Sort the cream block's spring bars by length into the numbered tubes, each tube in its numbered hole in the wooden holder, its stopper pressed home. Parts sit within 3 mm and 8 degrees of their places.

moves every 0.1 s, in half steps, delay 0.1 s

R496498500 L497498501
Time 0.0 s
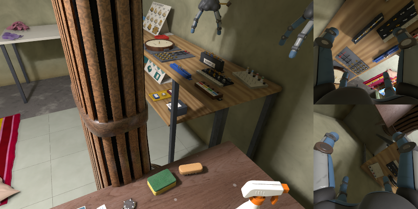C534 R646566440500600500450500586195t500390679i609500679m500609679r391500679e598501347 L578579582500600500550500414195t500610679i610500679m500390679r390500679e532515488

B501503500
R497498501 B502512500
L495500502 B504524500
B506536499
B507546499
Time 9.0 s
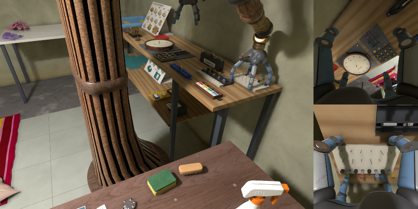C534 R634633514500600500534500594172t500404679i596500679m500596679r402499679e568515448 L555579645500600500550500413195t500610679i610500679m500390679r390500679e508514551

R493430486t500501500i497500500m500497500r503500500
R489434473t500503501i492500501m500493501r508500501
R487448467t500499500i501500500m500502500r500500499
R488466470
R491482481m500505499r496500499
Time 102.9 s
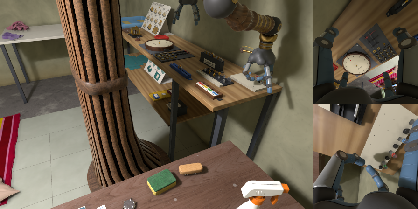C534 R633627494501600501600499504011t500484663i645500658m500515662r354500658e551524437 L555579644500600500550500413195t500610679i610500679m500390679r390500679e508514551

hold
hold
hold
hold
hold
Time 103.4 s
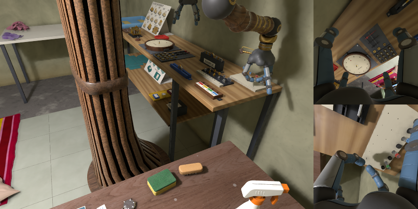C534 R632628493500600500600500504011t500484663i646500658m500515662r354500658e549525436 L555579645500600500550500413195t500610679i610500679m500390679r390500679e508514551

hold
R496498500
hold
R496498498
hold
hold
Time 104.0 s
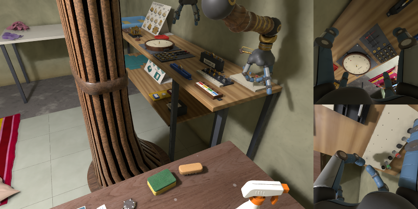C534 R632628493500600500600500504011t500484663i646500658m500515662r354500658e549525436 L555579645500600500550500413195t500610679i610500679m500390679r390500679e508514551

R497508501
R499520502500498500500
R501530503
R502532505
R498526504500500500500
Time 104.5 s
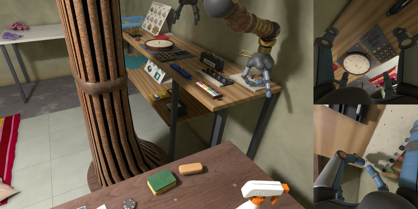C534 R632633493500600500600500505011t500484663i646500658m500515662r354500658e551524438 L555579645500600500550500413195t500610679i610500679m500390679r390500679e508514551

R496518500
hold
R496500498
Rm500501501
hold
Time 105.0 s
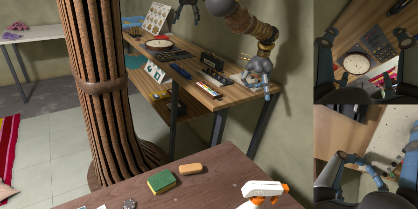C534 R633637494500600500600500505011t500484662i646500658m500515662r354500658e553524440 L555579645500600500550500413195t500610679i610500679m500390679r390500679e508514551

Rt500502501m500498501
Rt500504501m500496501
Rt500505500m500495500
Rt500505500m500495500
Rt500505500m500495500
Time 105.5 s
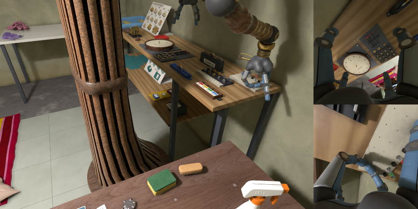C534 R633637494500600500600500505002t500489663i646500658m500511663r354500658e553524440 L555579645500600500550500413195t500610679i610500679m500390679r390500679e508514551

Rt500504500m500496500
Rt500500499i499500501m500499499r502500502
Ri498500502r504500503
Ri497500502r505500504
Ri497500502r504500503
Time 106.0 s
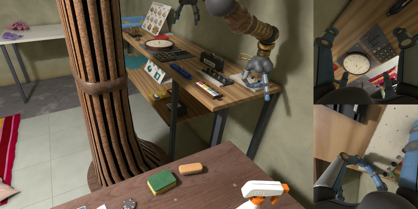C534 R633637494500600500600500505000t500491662i645500659m500509663r357500660e553524440 L555579645500600500550500413195t500610679i610500679m500390679r390500679e508514551

hold
Ri497500503r502500502
hold
hold
Ri501500499
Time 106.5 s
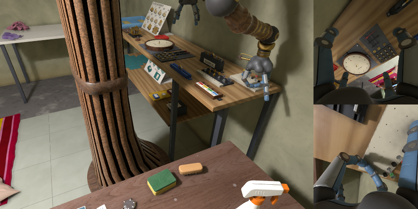C534 R633637494500600500600500505000t500490662i641500662m500509662r360500663e553524440 L555579645500600500550500413195t500610679i610500679m500390679r390500679e508514551

R498492499
R498480499
R499464502
R499446506
R510448527
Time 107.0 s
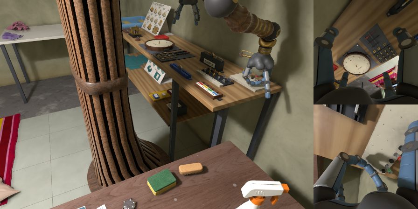C534 R633631494500600500600500505000t500490662i639500663m500509662r361500663e552524438 L555579645500600500550500413195t500610679i610500679m500390679r390500679e508514551

R527468557e565466531
R538488575
R541496577
R530498567
R520496547
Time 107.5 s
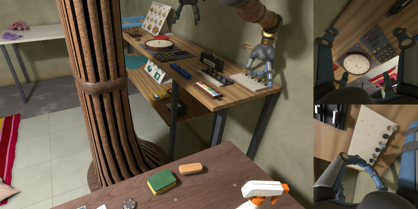C534 R642626510500600499600500505000t500490662i639500663m500509662r361500663e565517447 L555579645500600500550500413195t500610679i610500679m500390679r390500679e508514551

R509494524
R501494507
R496496498
R496498498
hold
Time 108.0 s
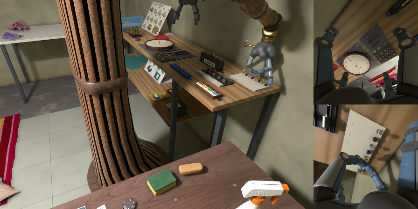C534 R644626515500600500600500505000t500490662i639500663m500509662r361500663e570513454 L554579645500600500550500413195t500610679i610500679m500390679r390500679e508515551

R499502502
R497510501
R498512499i501500499
R496504498i501500500m500499500
Rt500499500m500501500
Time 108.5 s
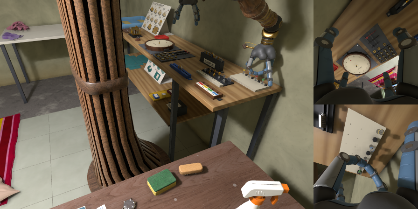C534 R645628515500600500600500505000t500490662i639500664m500509662r361500663e570512456 L555579645500600500550500413195t500610679i610500679m500390679r390500679e508514551

Rt500498500i501500499m500502500
Rt500497500m500503500
Rt500497500m500504500
Rt500496500i503500498m500505500r497500497
Ri504500496r495500496
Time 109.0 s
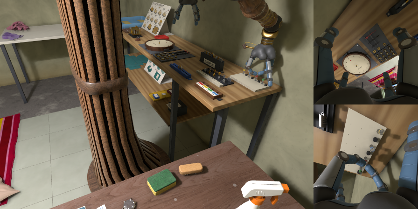C534 R644628515500600500600500505006t500487662i640500663m500513663r361500663e570512456 L555579645500600500550500413195t500610679i610500679m500390679r390500679e508514551

Ri505500496r495500496
Rr496500497
R495490497i503500498r498500498
R491474496
R476464491500498500500
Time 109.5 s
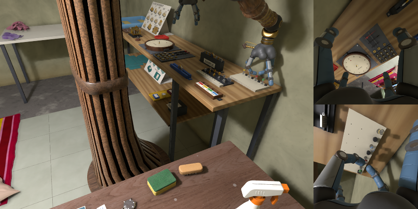C534 R644627515500600500600500505012t500484662i646500658m500516663r355500658e570513455 L555579645500600500550500413195t500610679i610500679m500390679r390500679e508514551

R454460481500494500500i501500499
R444466478500494500500e460530453
R453474482500496500500
R470486488499496502500
hold
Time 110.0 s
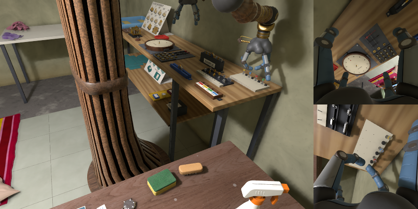C534 R634618511501600501600499509012t500484662i644500659m500516663r354500658e559521443 L554579644500600500550500413195t500610679i610500679m500390679r390500679e508515551

R497498501
hold
R496498500
hold
hold
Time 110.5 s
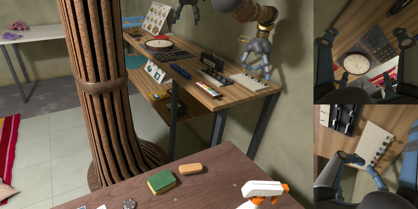C534 R633618511500600500600500509012t500484662i644500659m500516663r354500658e558521442 L555579645500600500550500413195t500610679i610500679m500390679r390500679e508514551

R495498497
hold
hold
hold
R498496495500494500500
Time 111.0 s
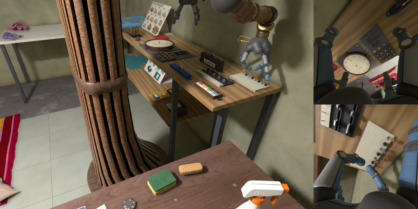C534 R633618510500600500600500509012t500484662i644500659m500516663r354500658e558521442 L555579645500600500550500413195t500610679i610500679m500390679r390500679e508514551

R498494486500486500500
R499492478500478500500
R502490472500470500500
R505488467500466500500
R503488466500464500500
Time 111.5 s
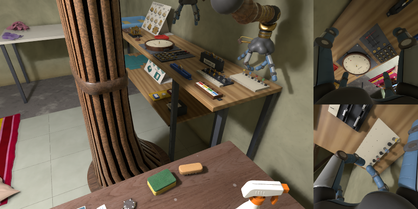C534 R634617505500600500596500529012t500484662i644500659m500516663r354500658e557521439 L555579645500600500550500413195t500610679i610500679m500390679r390500679e508514551

R503488466500464500500
R503488466500464500500
R504488464500464500500e513488473
R504488464500462500500e514488471
R504490464500464500500e512488475
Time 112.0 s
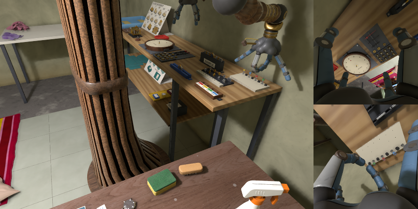C534 R636614496500600500580500560012t500484662i644500659m500516663r354500658e556521431 L555579645500600500550500413195t500610679i610500679m500390679r390500679e508514551

R504492464500464500500e511490476
R504492464500464500500e509488476
R504492464500464500500e509488476
R504494462500464500500e510486474
R504496462503464499500
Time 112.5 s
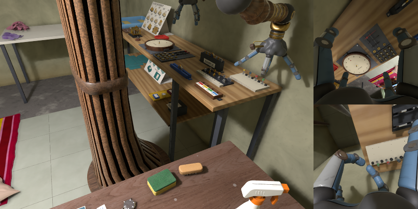C534 R638612485500600501554499584012t500484662i644500659m500516663r354500658e557519422 L555579645500600500550500413195t500610679i610500679m500390679r390500679e508514551

R505496465503464499500
R506496463503464499500
R504496462502464501500
R504498462500464500500
R506498463501464498500
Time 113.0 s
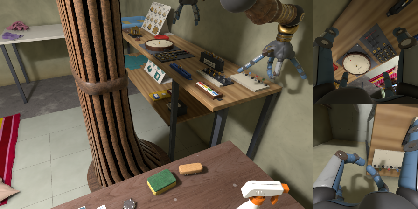C534 R640612475500600503521497598012t500484662i644500659m500516663r354500658e557516414 L555579645500600500550500413195t500610679i610500679m500390679r390500679e508514551

R506498463503464499500
R504496462503464499500e516478475
R505496460503464499500e516478475
R505498460503464499500e515480478
R506498463503464499500e516482481
